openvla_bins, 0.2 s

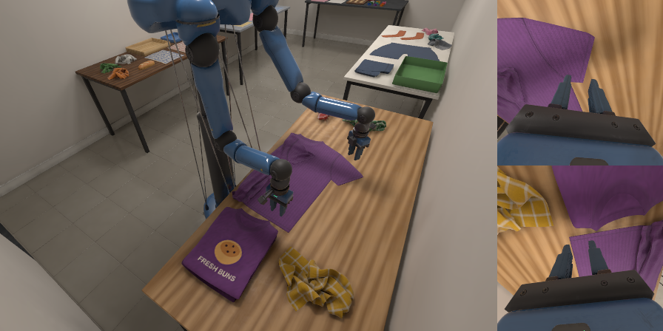R 118 178 1022, 3 73 68, -78 -41 48, 33. L 519 -52 1246, 6 74 67, 38 61 -70, 34. Base. Camera 1798, -4 -73 -68

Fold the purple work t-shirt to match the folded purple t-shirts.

149 111 124 128 128 128 85 153 112 121 130 127 132 93 128 128 128
